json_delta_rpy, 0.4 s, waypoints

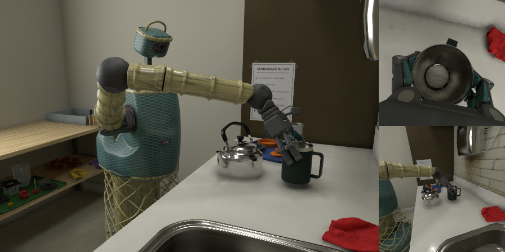R 903 64 103, 59 20 -78, 32 -95 0, 91. Camera 1461 -789 407, -79 58 -21, 60 80 0

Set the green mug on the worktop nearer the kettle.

{"arm": {"position": {"x": -25.6, "y": -51.1, "z": -7.6}, "rotation": {"roll": -0.1, "pitch": 0.3, "yaw": -2.4}, "grip": 0.73}}
